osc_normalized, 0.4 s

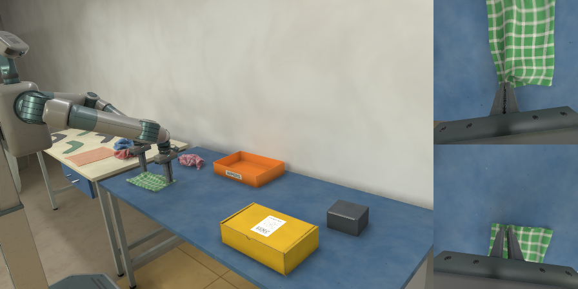R 644 -171 16, 0 1 -100, -99 -12 0, 9. L 626 75 26, 0 0 -100, -98 -18 0, 3. Base. Camera -236 -1673 751, 61 73 -31, 74 -66 -11

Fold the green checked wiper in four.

[0.043, 0.007, -0.001, 0.005, -0.001, 0.001, 0.63, 0.017, 0.002, -0.002, -0.004, 0.001, 0.001, 0.69, 0.000, 0.000, 0.000]
